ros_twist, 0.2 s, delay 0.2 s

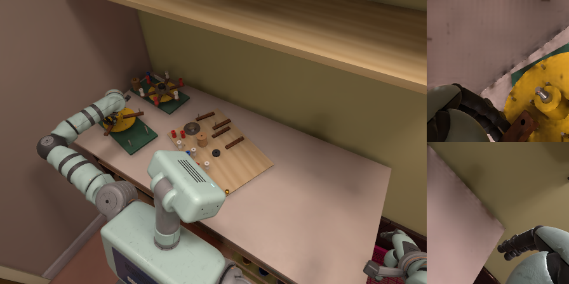R 324 -456 332, 0 0 -100, 100 0 0, 81, tips 13 -10 103, 18 89 104, 3 90 105. L 406 626 82, 0 0 -100, 29 -96 0, 13, tips 13 -25 104, 20 -50 105, 5 -50 105. Base. Camera 25 -220 919, 51 35 -79, 53 -84 -3

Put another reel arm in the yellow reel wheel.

right_twist: {linear: {x: 0.000, y: 0.000, z: 0.000}, angular: {x: 0.00, y: 0.00, z: 0.00}}
right_gripper: {position: 0.081}
right_thumb: {thumb_x: 0.000, thumb_y: 0.000, thumb_z: 0.000}
right_index: {index_x: 0.000, index_y: 0.000, index_z: 0.000}
right_middle: {middle_x: 0.000, middle_y: 0.000, middle_z: 0.000}
left_twist: {linear: {x: 0.005, y: 0.009, z: -0.014}, angular: {x: -0.05, y: 0.20, z: 0.04}}
left_gripper: {position: 0.000}
left_thumb: {thumb_x: 0.000, thumb_y: 0.000, thumb_z: 0.000}
left_index: {index_x: 0.000, index_y: 0.000, index_z: 0.000}
left_middle: {middle_x: 0.000, middle_y: 0.000, middle_z: 0.000}
cmd_vel: {linear: {x: 0.000, y: 0.000}, angular: {z: 0.00}}
